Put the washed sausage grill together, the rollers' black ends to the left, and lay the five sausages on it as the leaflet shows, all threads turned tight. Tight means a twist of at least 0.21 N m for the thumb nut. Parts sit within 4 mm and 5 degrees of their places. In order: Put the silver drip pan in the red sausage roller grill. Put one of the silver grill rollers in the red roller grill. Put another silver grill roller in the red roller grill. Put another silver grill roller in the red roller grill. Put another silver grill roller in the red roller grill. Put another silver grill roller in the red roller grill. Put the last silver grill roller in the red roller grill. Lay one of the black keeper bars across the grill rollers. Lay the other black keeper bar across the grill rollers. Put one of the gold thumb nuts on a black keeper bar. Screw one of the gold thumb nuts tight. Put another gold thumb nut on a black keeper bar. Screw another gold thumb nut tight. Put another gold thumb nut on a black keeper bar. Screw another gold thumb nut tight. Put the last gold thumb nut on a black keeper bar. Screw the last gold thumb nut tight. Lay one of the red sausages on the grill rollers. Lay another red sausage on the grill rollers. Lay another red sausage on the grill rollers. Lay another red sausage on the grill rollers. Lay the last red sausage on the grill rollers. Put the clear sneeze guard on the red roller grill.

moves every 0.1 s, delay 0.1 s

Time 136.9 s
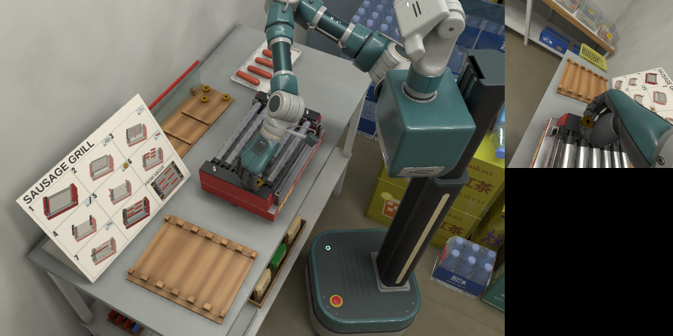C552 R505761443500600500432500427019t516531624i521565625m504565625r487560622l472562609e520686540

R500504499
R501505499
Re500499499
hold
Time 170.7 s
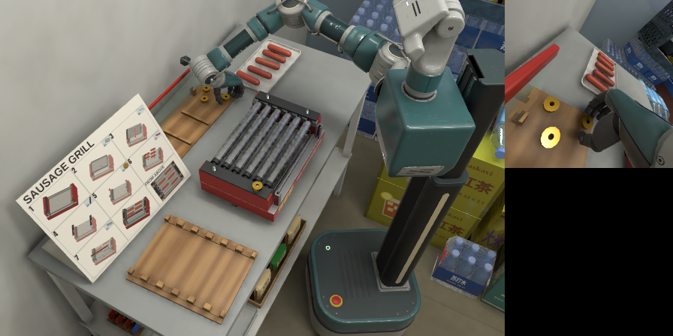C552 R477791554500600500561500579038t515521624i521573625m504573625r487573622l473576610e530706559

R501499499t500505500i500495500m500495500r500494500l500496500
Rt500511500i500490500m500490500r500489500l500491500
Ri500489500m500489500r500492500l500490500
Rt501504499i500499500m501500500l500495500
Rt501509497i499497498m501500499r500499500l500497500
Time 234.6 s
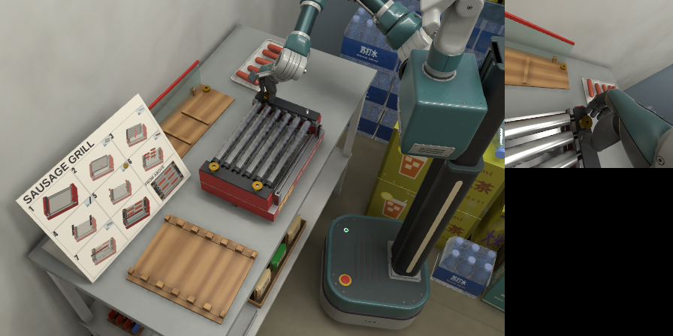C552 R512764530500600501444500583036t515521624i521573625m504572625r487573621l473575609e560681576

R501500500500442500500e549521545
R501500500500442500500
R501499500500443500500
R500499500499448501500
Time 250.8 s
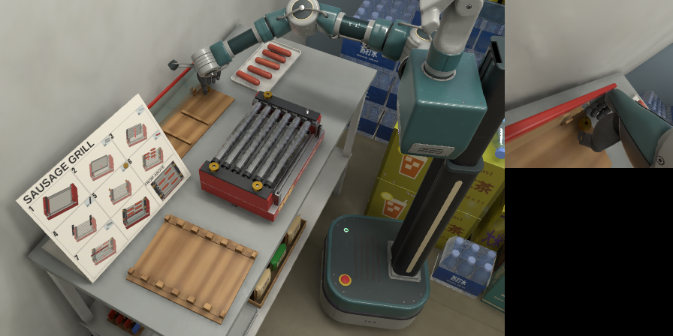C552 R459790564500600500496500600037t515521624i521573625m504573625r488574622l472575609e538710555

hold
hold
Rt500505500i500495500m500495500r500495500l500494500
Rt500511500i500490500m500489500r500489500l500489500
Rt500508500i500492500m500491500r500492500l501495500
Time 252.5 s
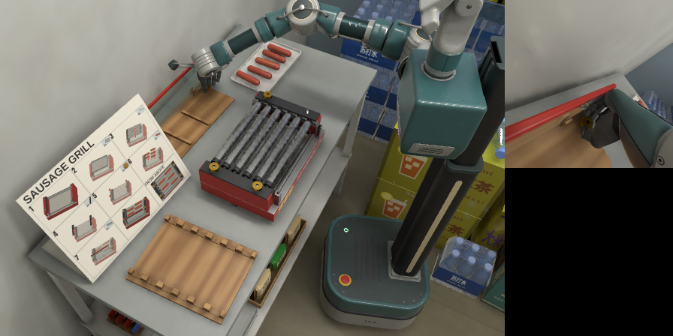C552 R459789565500600500496500600019t515531624i521565625m504566625r488561622l473563609e538709555

R502449498t501512497i499492498l500499500
R504444497
R512447492t502513497m500494499
R522458485
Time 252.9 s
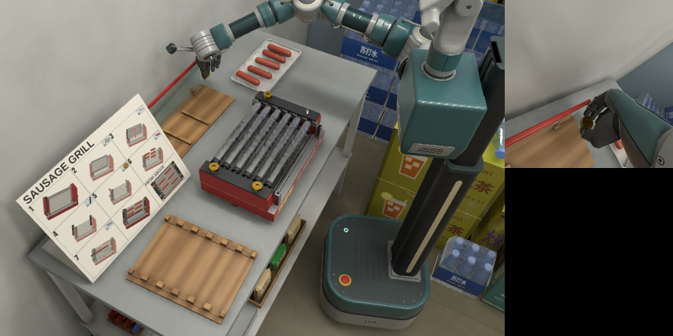C552 R460771564499600500496500600019t515531624i521565625m504566625r488561622l472562609e540698558

R537473476500499499500t502514496i500491498m500494498
R548485470t501516495i500490497e521477520
R555493466500498499500m501494497e521480519
R556495464t501518494i499488496m501492497r500498500l500499500e519484516
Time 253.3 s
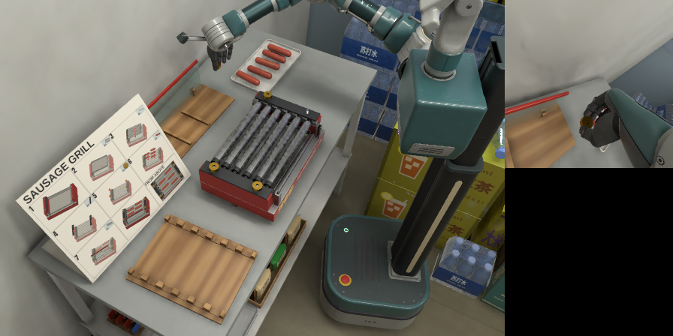C552 R473758557500600501495499600019t516531624i521564625m503565625r488561622l472562609e548687565

R556496463499499500500i499489497e516486512
R556496463499499500500
R557495464500498499500
R557496464
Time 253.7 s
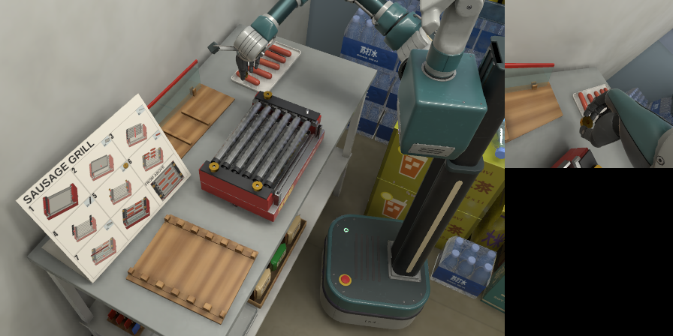C552 R495756543499600500493500600018t516531624i521564625m504565625r488559622l472561609e555680571

R557497464500499499500
R557499463499499499500
R557500463499498499500e497491491
R556501463
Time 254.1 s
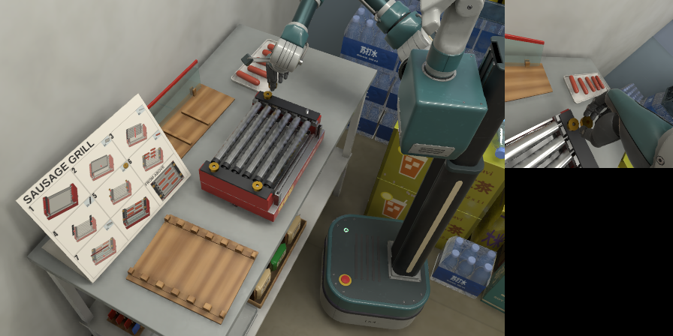C552 R518755529499600501491499600018t516531624i521564625m504565625r488559622l472561609e557677571

R554502465500498499500e489489479
R550504468e488483471
R538505476e491483473
R525505483500500499500
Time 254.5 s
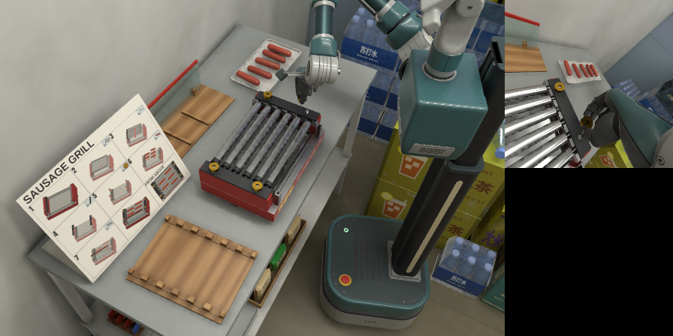C552 R539755517499600501488499599018t516531624i521564625m504565625r488559622l472561609e553672563

R512504491
R505502496
hold
hold
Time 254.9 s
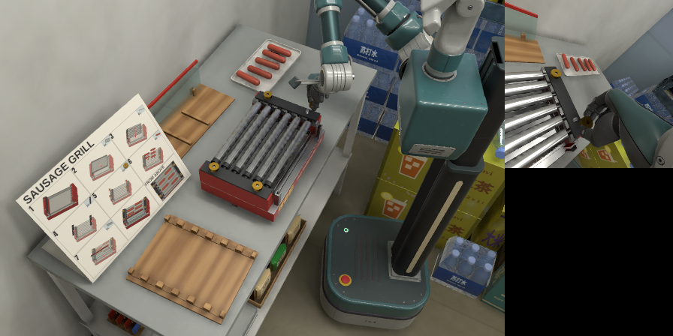C552 R545757513499600501488499599018t516531624i521564625m504565625r488559622l472561609e551669557

hold
Rt500518494
hold
hold
R501500498
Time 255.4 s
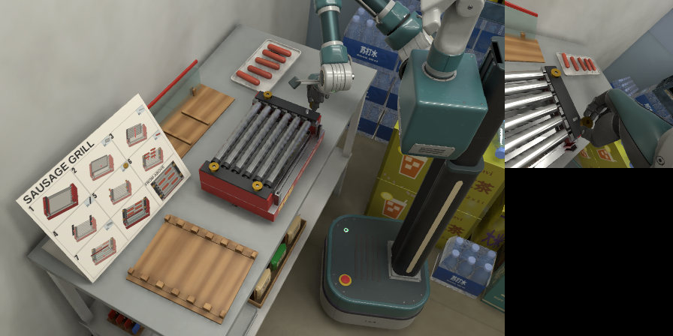C552 R546757513500600500488499599018t515531624i521564625m504565625r488559622l472561609e551669557

hold
hold
hold
R491502502
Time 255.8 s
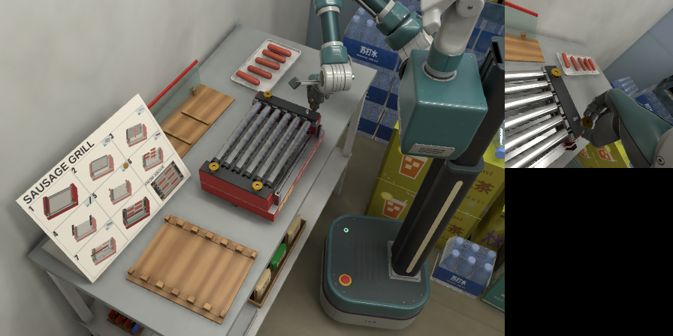C552 R546757512500600500488500599018t515531624i521564625m504565625r488559622l472561609e551670557

R484505504
R486507504
R495506501
R501505500
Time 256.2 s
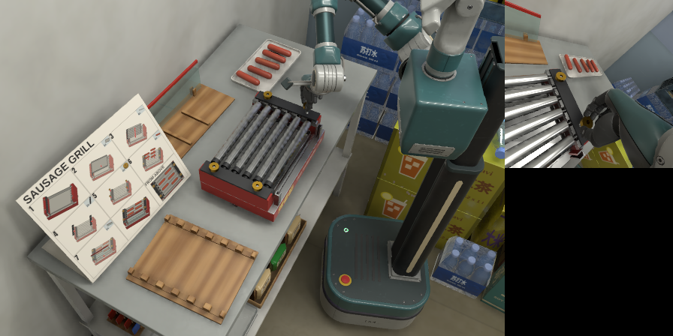C552 R541759514500600500488500599018t515531624i521564625m504565625r488559622l472561609e550671558

R503504500
R502504501
R502505502
R502505501
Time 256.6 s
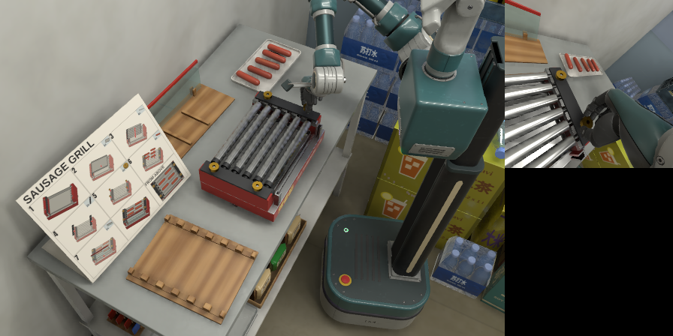C552 R541761514500600500488500599018t515531624i521564625m504565625r488559622l472561609e550673558

R501504499
R501502499500499500500
hold
R501500500500500500500
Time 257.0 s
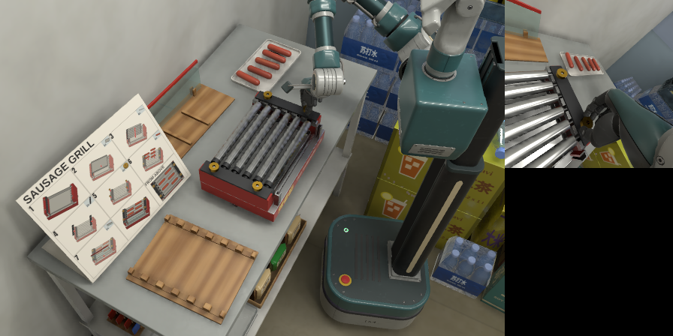C552 R541763514500600500487500599018t515531624i521564625m504565625r488559622l472561609e549674559

hold
hold
R501501499
R501503499500502500500
R501503499500511500500
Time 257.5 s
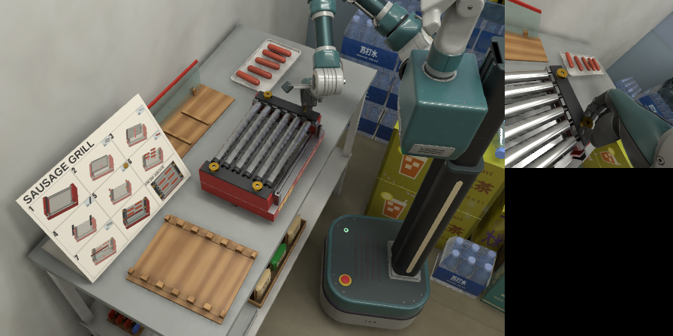C552 R541763514500600500487500599018t515531624i521563625m504565625r488559622l472561609e549674559

R501502500500523500500
R501503500500539500500e496507499
R501502501500551500500
R502502501500557500500e502508510
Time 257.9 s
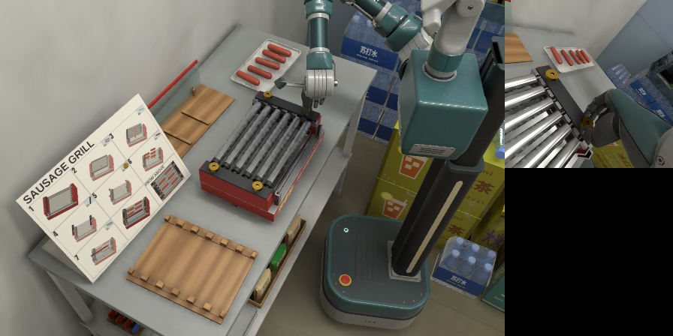C552 R541763515499600500517500599018t514531624i521563625m504565625r488559622l472561609e548676558

R502502501499559499500t503518494
R503502501499559500500
R503502501499559500500e515508526
R503502500499559500500
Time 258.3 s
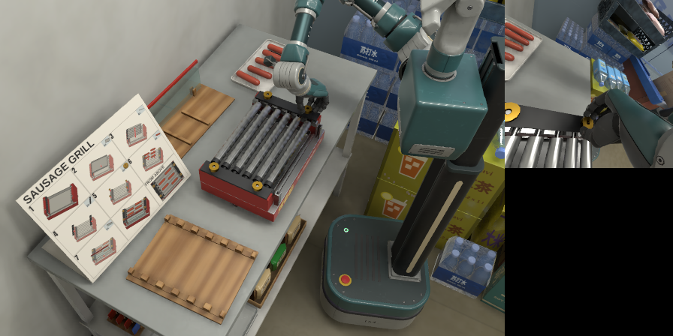C552 R541763515500600500582500557018t515530624i521563625m504565625r488559622l472561609e550679564

R503501500499559500500
R503501500499559500500e531519539
R503501500500558500500
R503501499499558499500e542523541
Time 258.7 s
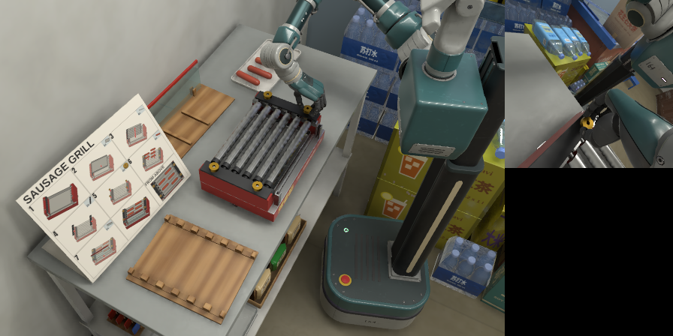C552 R542763516499600500596501471018t514530624i521562625m504564625r488559622l472561609e563684581

R503501499499559500500e548523539
R503501499499559500500e553525537
R503501498500557500500e553522531
R502501498499548500500t505519494i500492497e544522522
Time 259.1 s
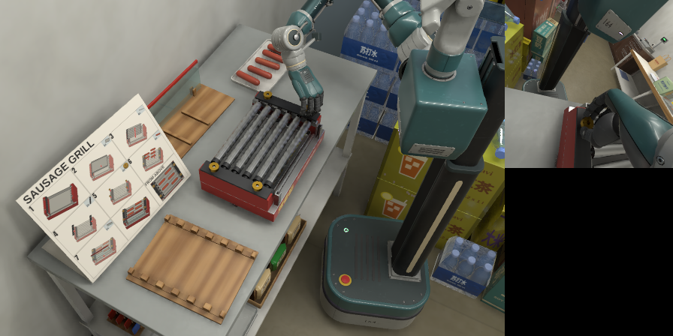C552 R543763515500600500546501411018t513531624i521562625m504565625r488559622l472561609e583693595

R501500498499536500500
R501500499499520500500
hold
hold
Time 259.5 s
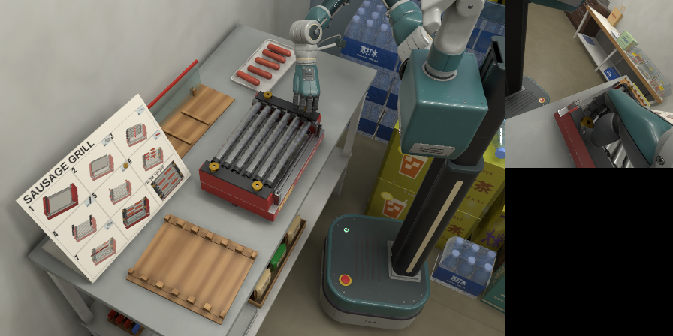C552 R543763515500600500506500400018t514531624i521563625m504566625r488559622l472561609e591696598

hold
R502501499501489500500t502509498i500495499m500495499
R502501499501476500500t499500500i500499500m500499500
R501501499501460500500t500499500i500501500m500501500r500501500l500501500
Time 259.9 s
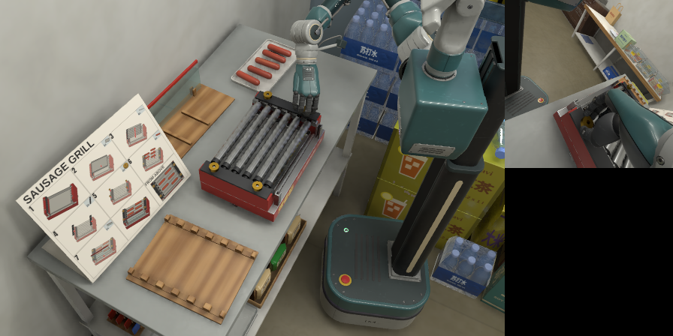C552 R543763515499600500509500400018t515531624i522564625m504566625r488559622l472561609e590696598

R500501498501449500500t500499500i500502500m500502500r500502500l500502500
R499501498500443500500t500498500i500503500m500502500r500503500l500503500e448494473
R498500497500442499500t499498500i500503500m500503500r500504500l500504500
R499499497501442500500t498492500i500507500m500506500r500511500l500510500
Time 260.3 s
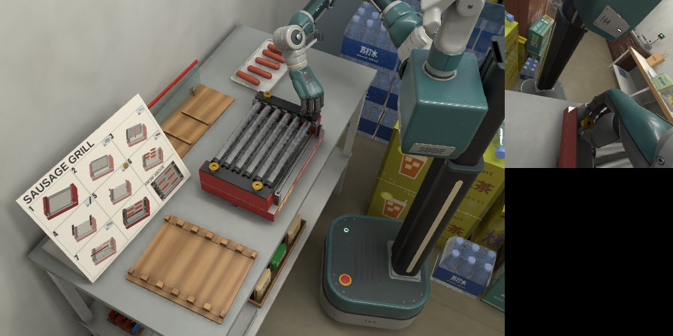C552 R543764515499600500567501426024t517528624i522566625m504568625r488561622l472563609e574694591

R499499497501441500500t499491499r500512500l500510500
R500499498501441500500t499493500m500503500l500509500e463494466
R500500498501442500500t500498500i499501500
R501499498501442500500
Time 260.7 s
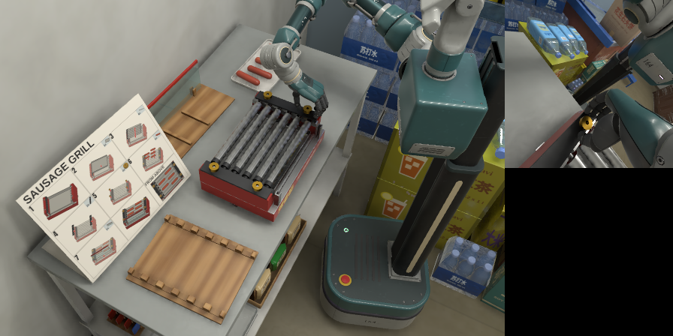C552 R542764515500600500600500497038t515520624i522572625m504573626r488572622l472573609e557692578

R501499498501442500500e480489473
R501499498501442500500t500501500e485479472
R501499499501442501500e491471473
R501499499501442500500e496472478
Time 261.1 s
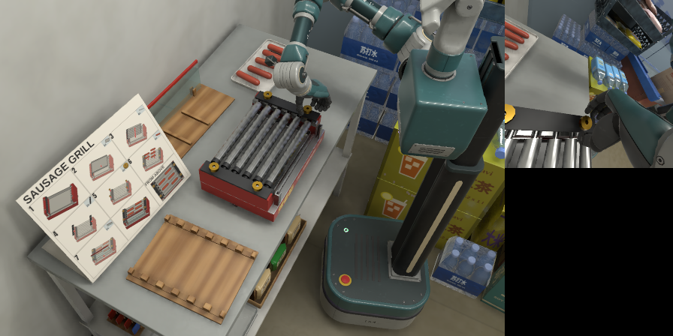C552 R542764515500600500564500577037t515520624i521572625m504573626r488574622l472575609e547685564

R501499499501444500500t500503500i500498500m500497500r500497500l500497500
R501500499501454500500t500509500i500493500m500491500r500492500l500491500
R501500499500466500500t500512500i500489500m500488500r500488500l500488500e504494501
R501500499500482500500t500502500i500499500m500499500r500494500l500495500
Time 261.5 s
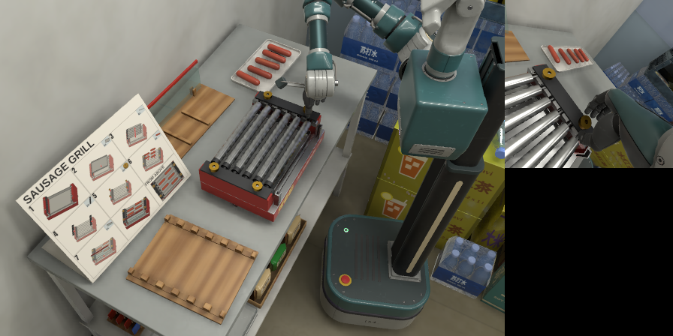C552 R542764515500600500498500600027t515525624i521568625m504568626r488569622l472570609e548679561

R501499498500495500500t501507498i500497499m500499499r500495500l500496500
R501500498500511500500t501515495i500494497m501499498
R500500499500524500500t502519494i500490497m501495498
R500500500500539500500
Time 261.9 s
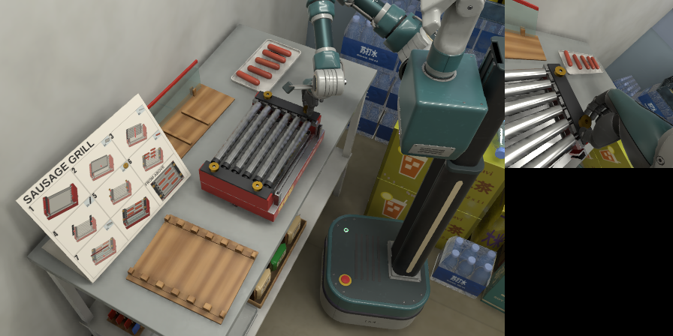C552 R542764514500600500492500600021t515529624i521566625m504565625r488562622l472564609e548679561

R501499500500551500500i499490498m500497499
R501499500500557500500i499490498m500497499r500499500l500499500e503507510
R501499500500559500500t505517495
R501499500500559500500i499490497m500497499
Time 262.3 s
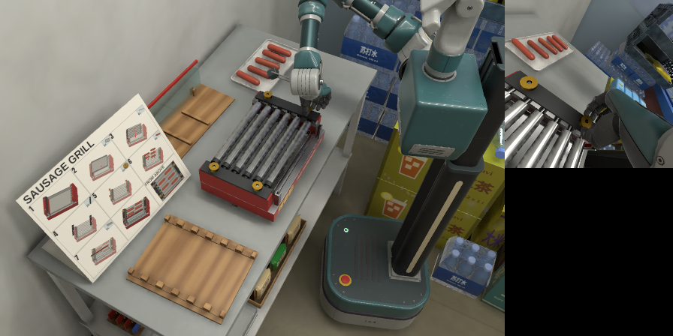C552 R542764514500600500553500585019t513530623i521565625m504563624r488561622l472563609e548682562

R501500500500559500500e516507525
R501500501499559500500
R502499500499559500500
R502499500499559500500e532506534
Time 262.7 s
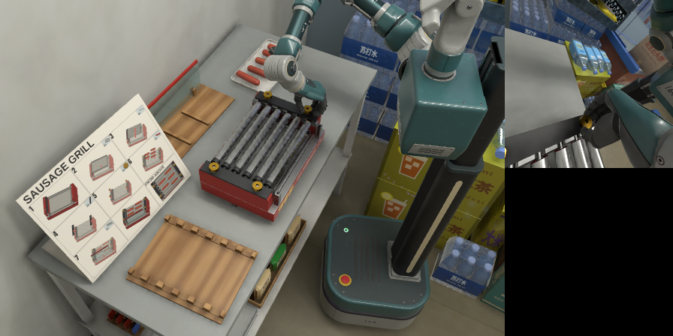C552 R542764514499600500598501521019t514530624i521565625m504563624r488561622l472563609e553684571

R502499500500559499500
R502499500499559500500
R502500500499559500500e547516537
R502500500499559500500t506518494e551522536
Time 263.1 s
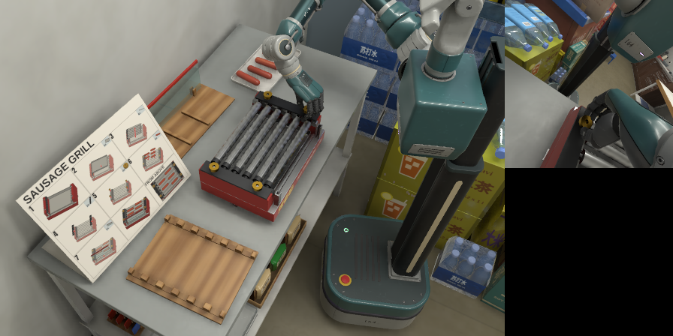C552 R542764515500600501583501444019t513530624i521565625m504563624r488561622l472563609e567687584

R502500500499557499500
R502499499499548500500e545518523
R502499499499535500500e535516516
R502499498499520500500t506516495i500488497m500496499
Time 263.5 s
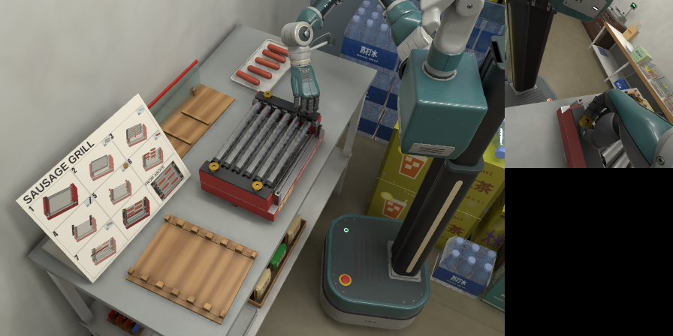C552 R542764515500600500522500402019t514531623i521566625m504563624r488561622l472563609e585693596

hold
hold
hold
R502500499501489500500t503509498i499494499m500498500
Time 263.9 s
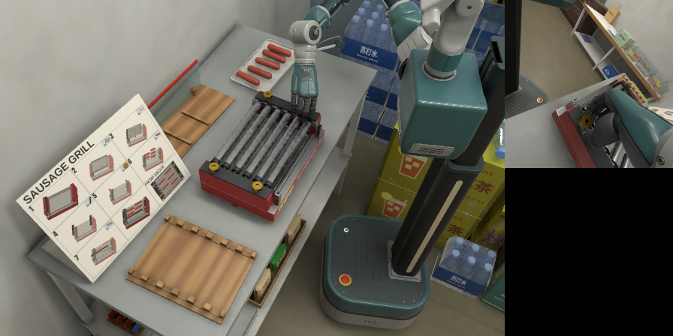C552 R542764515500600499504499400018t514531624i521566625m504563624r488561622l472563609e590696598

R502500499501476500500t500501500i500501500m500501500
R502500498501460500500t500499500m500501500r500501500l500501500
R502500499501449500500t500499500i500501500m500502500r500502500l500502500
R502500498500443500500t500498500i500501500m500502500r500503500l500503500
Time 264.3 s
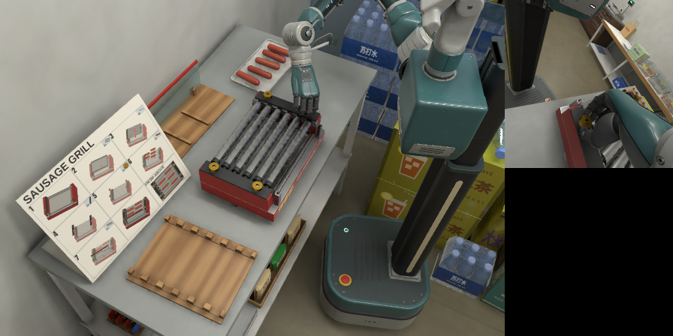C552 R542764515499600500533500406021t514529624i521568626m504564625r488561622l472563609e583695595

R501500498500442499500t500498500i500503500m500503500r500504500l500504500
R501500498501442499500t500493500i500506500m500508500r500509500l500510500
R501500498501442500500t500492500i500504500m500507500r500510500l500510500e459494467
R501500498501442501500t500494500
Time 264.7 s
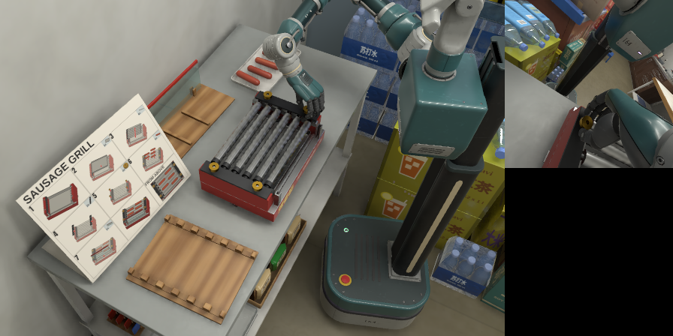C552 R542764515500600500591500458029t515526624i521571626m504568625r488566622l472568609e564694584

R501500499501442501500t500498500
R501500499501443500500e475494472
R501499499501443500500e480489473
R501499498501442500500e485478473
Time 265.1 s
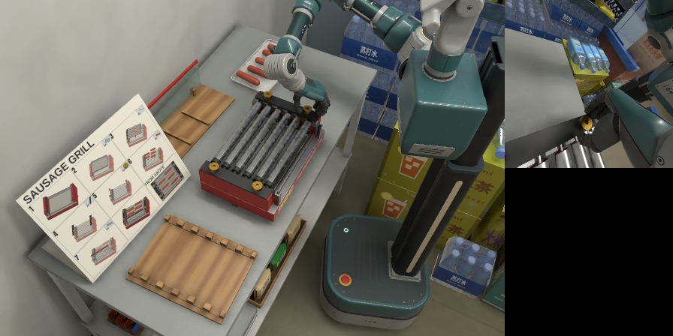C552 R542764515500600499593500537038t515520624i521573626m504573625r488574622l472575609e551692572

R501499498501442501500e491468472
R500499499501442501500e496471478
R501499499501444500500t500503501i500496500m500498501r500497500l501497500
R501500499501454500500t500508501i500491500m500492501r500491500l501491500
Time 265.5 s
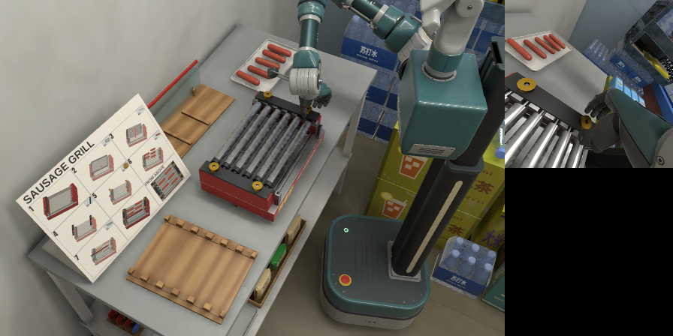C552 R542764515499600500538500593037t515520624i521573626m504573625r488574622l472576609e547682562

R501500499500466500500t500512500i500488500m500488500r500488500l500488500
R501500499500482500500t500504499i500497499m500498499r500493500l500493500
R501499499500495500500t501510497i500495498m501499499r500495500l500495500
R501500498500511500500t501517495i499492497m501499499e499498498
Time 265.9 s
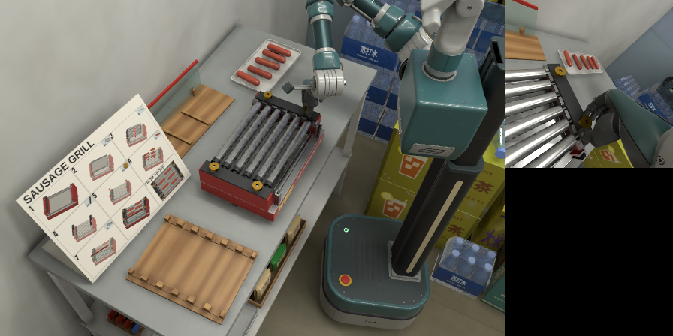C552 R542764515500600500488500599022t515527625i521565626m504564625r488563622l472565609e548680562

R500499499500524500500t502521494i499489497m500496499
R500499499500539500500t502517495i499490497m500497499
R501499500500551500500t503517495i499489497
R501499500500558500500i499488497m500497499e504508511
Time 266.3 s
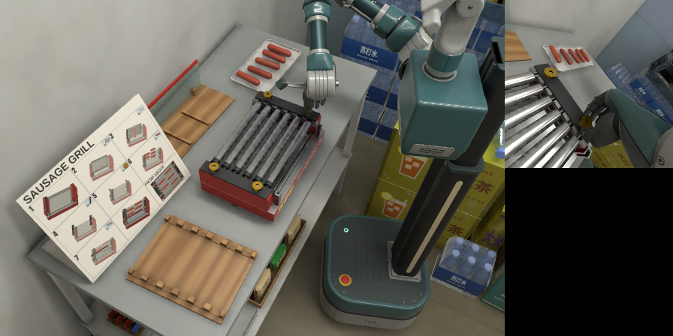C552 R542764514500600500517500599020t514530624i521565625m504564625r488561622l473563609e547681561

R501499500500559500500
R501499500500559500500t504518494
R501500500499559500500e517507526
R501500500499559500500
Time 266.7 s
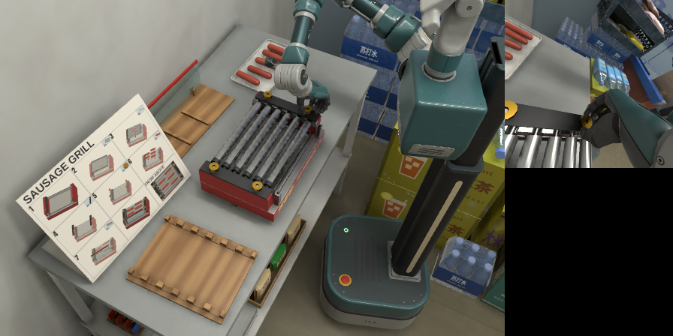C552 R542764514499600500582500557020t514529624i521565625m504563624r488561622l473563609e549684566

R502499500499559500500
R502499500499559500500e532506534
R502499500499559500500
R502499500500559500500
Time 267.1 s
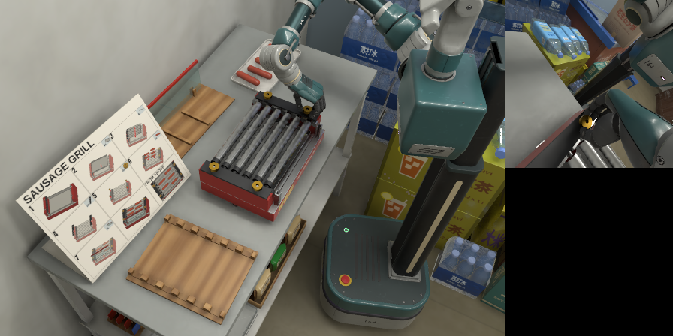C552 R542764514499600500598501480020t514530624i520565626m504563624r488561622l473563609e559686578

R502500500499559500500e547515536
R502500500499559500500e552519535
R502500500499557500500e553522531
R502499499499548500500
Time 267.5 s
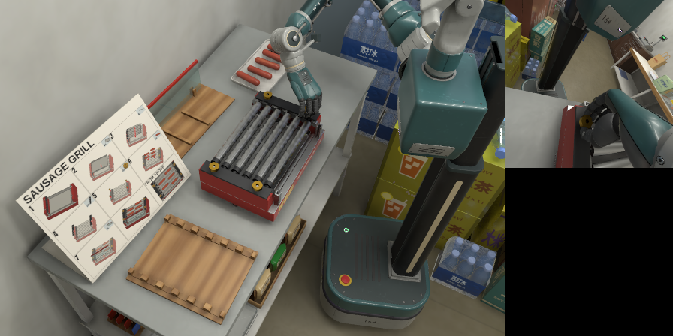C552 R542764515500600501553501415020t514530624i520565626m504564625r488561622l473563609e577691592

R501499498499536500500e534517516
R501499498499520500500
hold
hold
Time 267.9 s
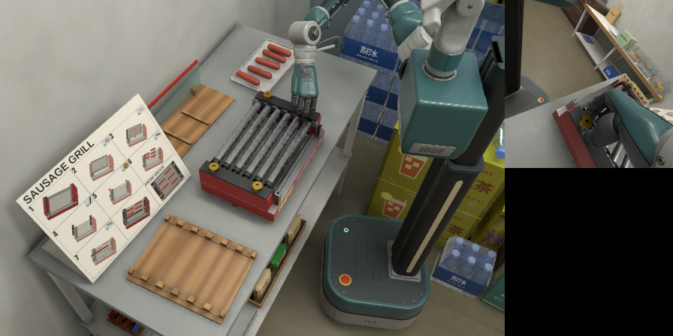C552 R542764515500600500504500400020t514530624i520566626m504564625r488561622l473563609e590697598

hold
R502500499501489500500t502509498i500494498m500499499
R502500499501476500500t499500500i500500501m500501500
R501500498501460500500t500499500i500501500r500501500l500501500
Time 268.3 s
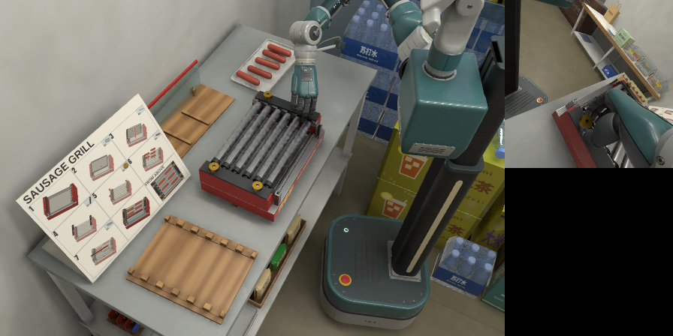C552 R542764515500600500507500400020t514530624i520566626m504564625r488561622l473563609e589697598

R501500498500449500500t499498500i500501500m500502500r500502500l500502500
R501500498500443500500t500498500i500502499m500502500r500503500l500503500
R501500499501442500500t500497500i500503500m500503500r500504500l500504500e452496471
R501499499501442500500t500493500i500506500m500506501r500509500l500510500
